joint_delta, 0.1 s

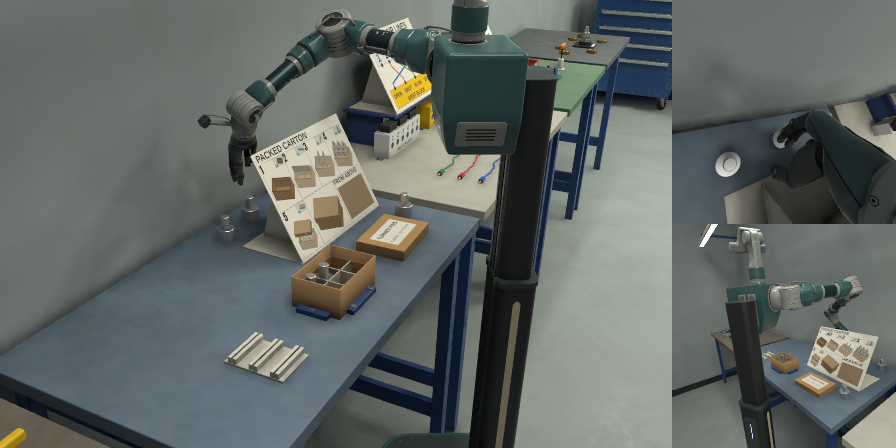R joints 96 44 -124 85 -108 73 -57, 586 -294 156, -4 18 -98, 26 -95 -18, 33, tips 15 23 125, 24 71 126, 6 71 125, -9 40 66, -21 39 59. Torso joints 889. Base. Camera 341 1501 878, -1 -90 -43, -100 1 0

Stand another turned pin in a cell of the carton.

R479507492472496518561502t500499500i500501500m500501500r500500500l500500500 B500500500
